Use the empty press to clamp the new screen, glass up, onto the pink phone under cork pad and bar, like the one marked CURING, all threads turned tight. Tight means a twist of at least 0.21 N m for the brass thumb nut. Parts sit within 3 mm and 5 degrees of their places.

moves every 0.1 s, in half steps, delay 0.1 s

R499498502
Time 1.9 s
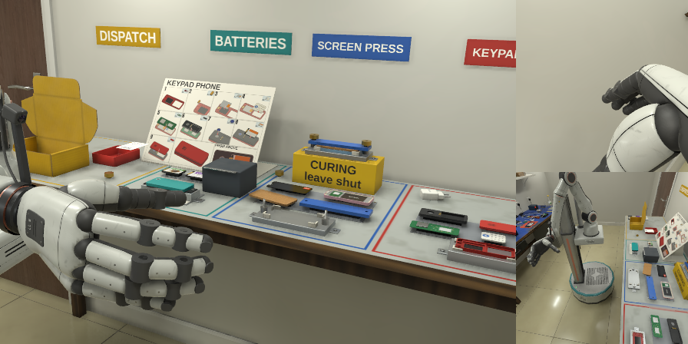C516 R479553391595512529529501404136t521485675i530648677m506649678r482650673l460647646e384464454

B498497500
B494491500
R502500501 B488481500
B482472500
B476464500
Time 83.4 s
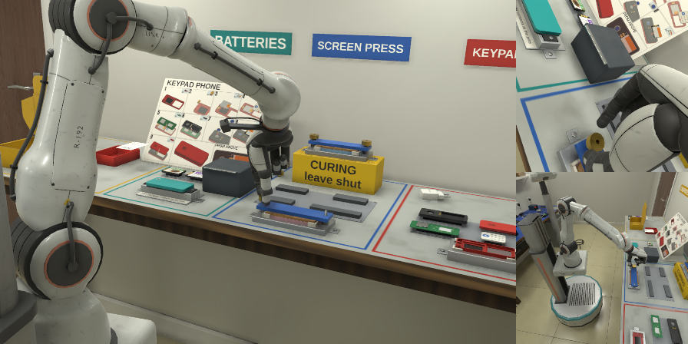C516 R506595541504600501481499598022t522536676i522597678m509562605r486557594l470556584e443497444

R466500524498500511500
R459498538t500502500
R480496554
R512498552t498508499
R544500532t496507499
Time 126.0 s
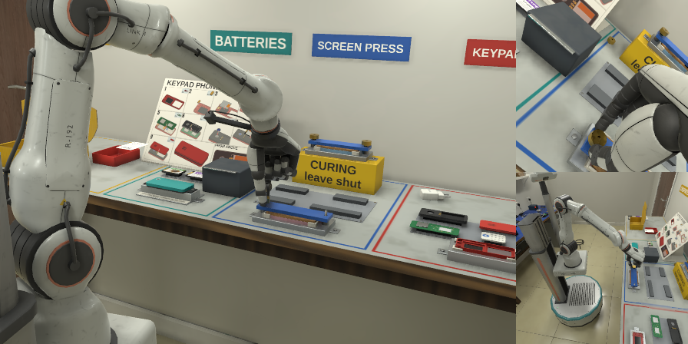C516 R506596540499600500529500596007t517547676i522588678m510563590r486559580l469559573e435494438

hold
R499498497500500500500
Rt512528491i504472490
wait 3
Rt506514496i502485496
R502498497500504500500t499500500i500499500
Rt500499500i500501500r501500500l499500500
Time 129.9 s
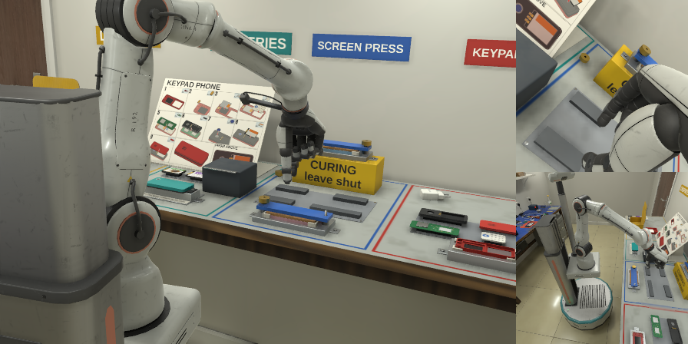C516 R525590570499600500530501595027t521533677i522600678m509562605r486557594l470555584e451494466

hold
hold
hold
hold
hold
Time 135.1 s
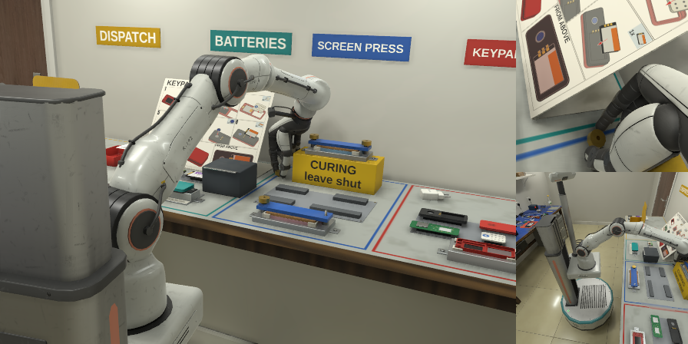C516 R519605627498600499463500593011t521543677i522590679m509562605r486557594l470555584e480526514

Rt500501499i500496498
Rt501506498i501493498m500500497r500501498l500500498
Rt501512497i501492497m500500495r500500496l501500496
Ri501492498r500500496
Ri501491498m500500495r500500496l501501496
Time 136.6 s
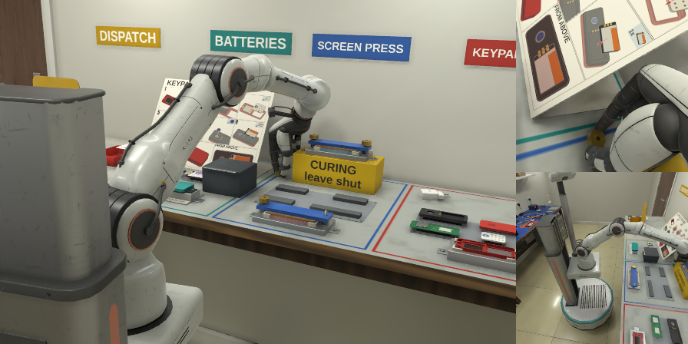C516 R519605627497600499464500593010t521543676i522587678m509564590r486558580l469558573e481526514

R500478507501506503500
R501478503501508503500r500502499
R502478501501510503500
R502478497501510503500
R501478491501512503500
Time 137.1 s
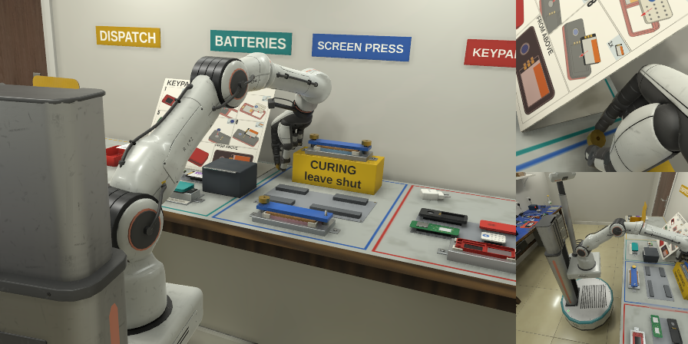C516 R520599629494600499471499596011t521543676i522587678m509564589r486561580l469559572e480526514

R502478485501514503500
R499476478502516501500
R496474472502516501500
R492474467503518499500
R490478463501516498500
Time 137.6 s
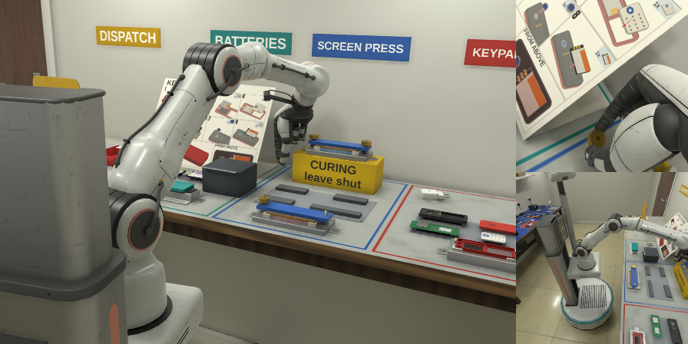C516 R519594624492600501485497599011t521543676i522587678m509564589r486561579l469559572e476516506

R483478459499514497500
R480482441499506494500
R479486421499500494500
R490488407498496496500
R505490402498494496500
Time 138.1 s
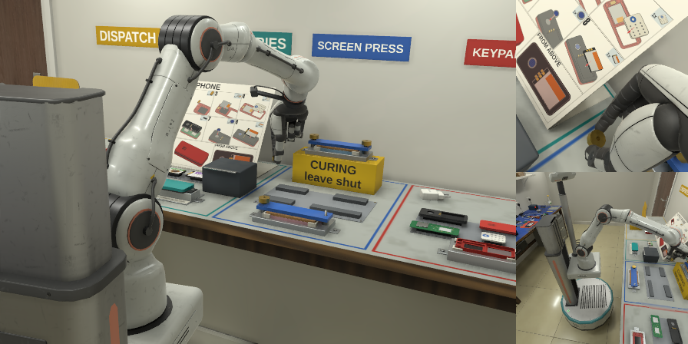C516 R515589608496600503493497600011t521543676i522587678m509564589r486561579l469559572e466503490

R519492401498494499500
R528492398
R535492402496496502500
R538492401494496501500
R539490404494496501500
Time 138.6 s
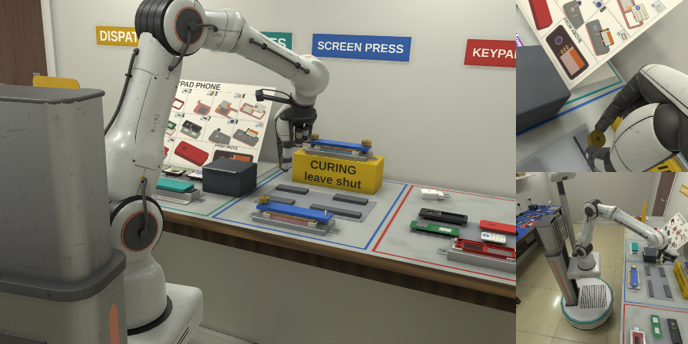C516 R522588581497600503489497599011t521543676i522587678m509564589r486561579l469559572e462497476

R538488406497494501500
R536488405497494501500
R535488402
R534488401496496500500
R531490401
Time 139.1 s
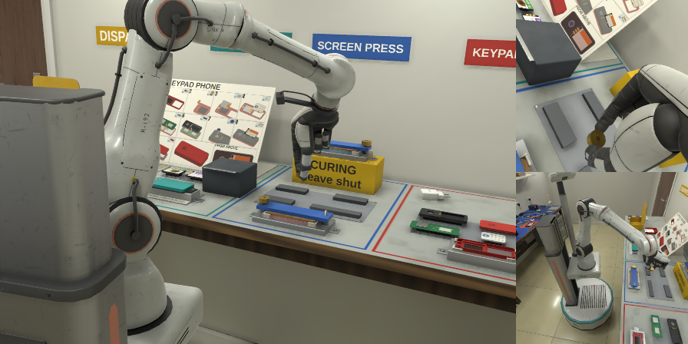C516 R532585554497600502486497599011t521543676i522587678m509564589r486561579l469559572e459495467

R531492401496496500500
R531496401494494501500
R532502407
R529508419497496501500
R520520444
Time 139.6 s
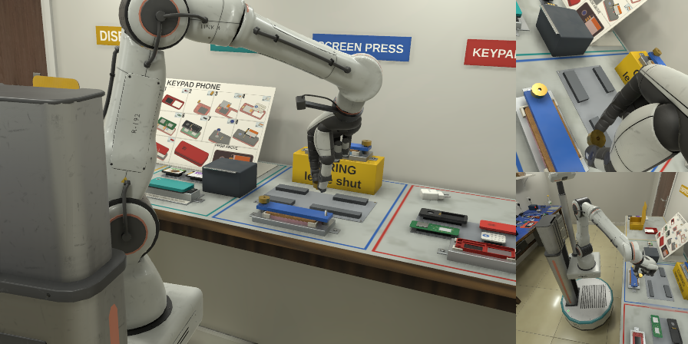C516 R540584528498600501482499598011t521543676i522587678m509564589r486561579l469559572e459495463

R511530474
R505528492
R501516498
R498506499
hold
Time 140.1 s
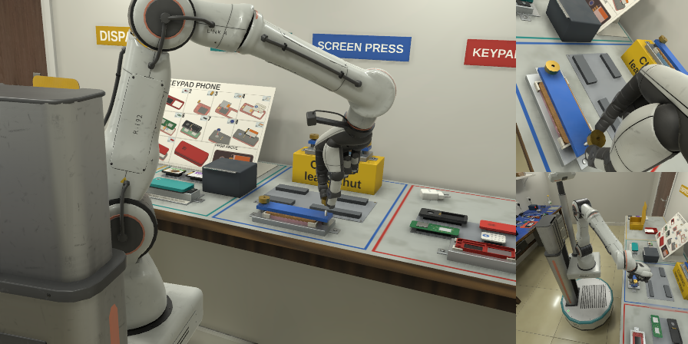C516 R542591523498600500481499598011t521543676i522587678m509564589r486561579l469559572e461495463

hold
hold
R499506502
R498514503
R497512501
R498506499
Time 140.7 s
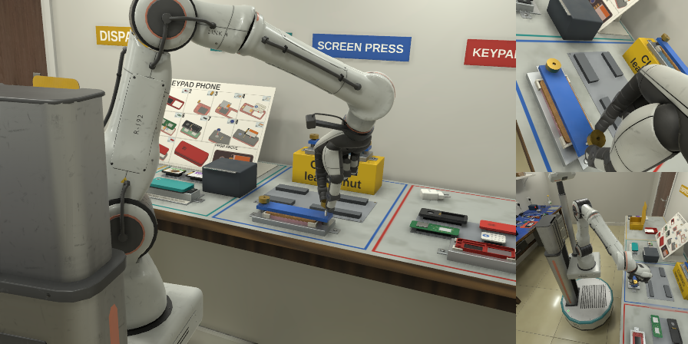C516 R542593523498600500481500598011t521543676i522587678m509564589r486561579l469559572e462496463

R500504500
R500506500
R498506499
R498504499
R500504500
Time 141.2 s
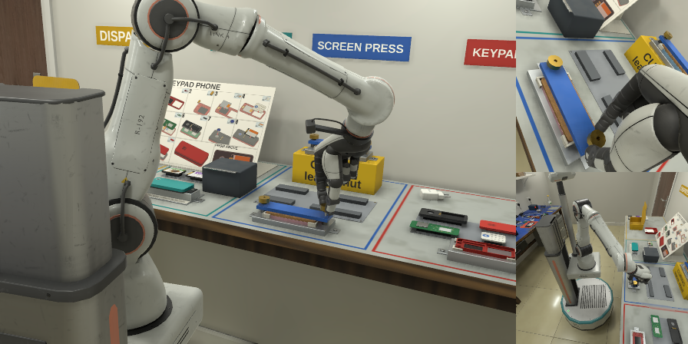C516 R542595523498600500481500598011t521544676i522587678m509564589r486561579l469559572e462496463

hold
R498502499
hold
hold
hold
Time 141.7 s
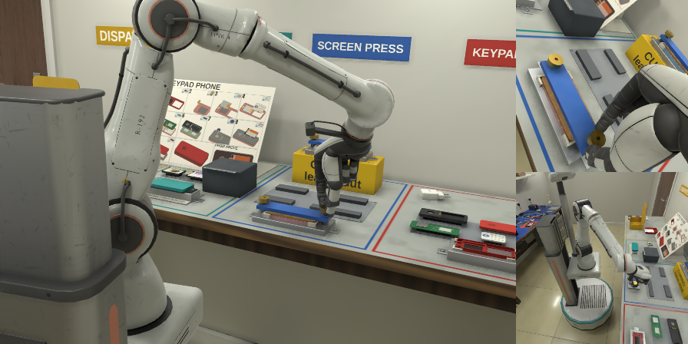C516 R542595523498600500481500598012t521543676i522589678m509564589r486561579l469559572e463496463

Rt501505499i501495499
Rt500499500i500499500
Ri500501500
Rt500498500i500501500
Rt500498500i500502500
Rt500497500i499502500
Rt500495500i499508499m500499506r500497504l501498504
Ri499507499r500496505l500498504
Ri500505500m500498511r500498509l501497508
Rt500498500m500500506r500499506
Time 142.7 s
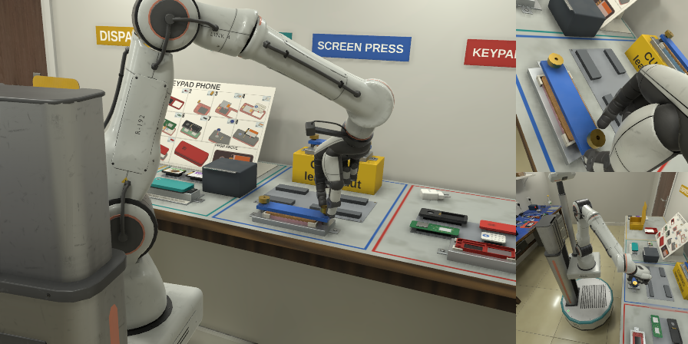C516 R542595523498600500481500598021t521537676i521597678m509562596r486558585l469557577e463496463

R498498503m499502505
R495498508499500497500i500499500m500500503r500500503l500500502
R481498516500500496500m500500503r500500503l500500503
R461498525m500500503r500500503
R461498539m500500503r500500503l501500502
